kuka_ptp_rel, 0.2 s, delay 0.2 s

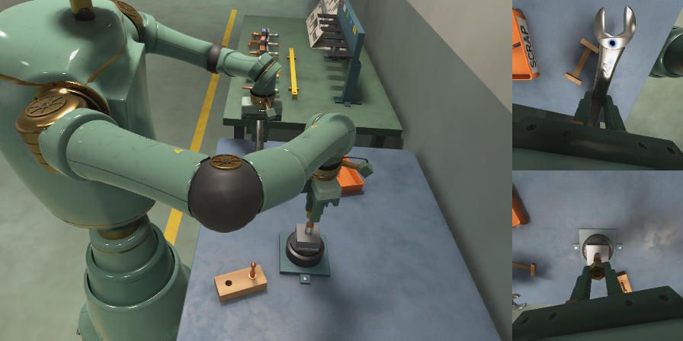R joints 105 41 -109 95 -111 91 -160, 503 -220 161, 1 1 -100, 9 -100 -1, 23. L joints 63 28 -62 109 119 -139 27, 423 116 122, 0 1 -100, -99 11 0, 23. Torso joints 376. Base. Camera 296 -739 740, 11 75 -65, 99 -10 5

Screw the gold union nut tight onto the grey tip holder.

R: PTP_REL {A1 -0.42, A2 -0.03, A3 -0.04, A4 0.09, A5 -0.21, A6 -0.40, A7 0.36}
R: GRIP(0.4)
L: PTP_REL {A1 0.00, A2 0.03, A3 0.00, A4 0.06, A5 0.01, A6 0.00, A7 0.03}
L: GRIP(0.4)
